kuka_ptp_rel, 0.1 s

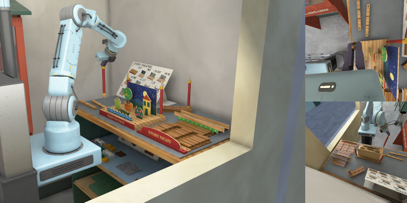R joints -46 24 -27 96 38 73 58, 496 340 310, -4 65 -76, 100 7 1, 5. Torso joints 586. Camera -467 -1150 603, 64 71 -28, 75 -67 1

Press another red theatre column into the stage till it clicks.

PTP_REL {A1 0.38, A2 0.97, A3 0.74, A4 1.66, A5 2.24, A6 -1.79, A7 -2.06}
GRIP(0.0)
